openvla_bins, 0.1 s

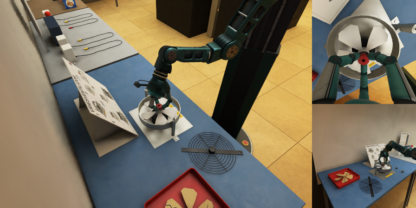R 15 7 848, 4 69 72, 62 -59 52, 23, tips 0 -21 152, 16 9 152, -17 10 152. Base. Camera 717, -4 -69 -72

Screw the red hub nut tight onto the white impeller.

128 128 127 129 136 137 15 128 124 130 134 131 130 122 131 131 128 128 128
